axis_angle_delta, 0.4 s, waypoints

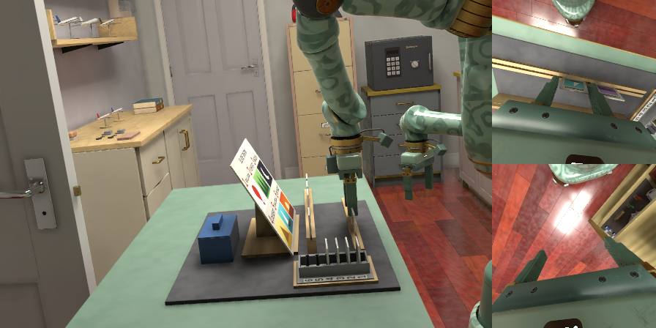R 384 -148 769, 0 0 -100, 0 100 0, 110. L 262 364 892, 0 0 -100, -64 77 0, 57. Base. Camera -423 1314 1271, 71 -67 -22, -70 -70 -11

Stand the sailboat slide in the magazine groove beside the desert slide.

right position: -0.1 0.0 0.0
left position: 0.0 0.0 0.0; rotation: -0.65 0.33 -0.69 0.4; gripper: 5.0
base: 0.0 0.0 0.0
